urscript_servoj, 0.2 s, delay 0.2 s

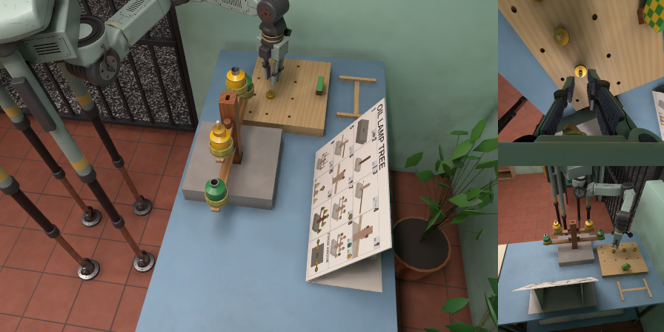R joints -52 96 84 99 83 95 -88, 739 19 129, -1 -1 -100, 65 -76 0, 22. Torso joints 619. Base. Camera 518 -952 1033, 8 57 -82, 98 -18 -4
servoj([-0.9120, 1.6699, 1.4576, 1.7323, 1.4458, 1.6641, -1.5423])
rq_move(209)
set_torso([0.619])
set_base([0.000, 0.000, 0.0000])

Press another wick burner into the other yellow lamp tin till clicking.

servoj([-0.9195, 1.6553, 1.4779, 1.7435, 1.4678, 1.6461, -1.5425])
set_base([0.000, 0.000, -0.0001])
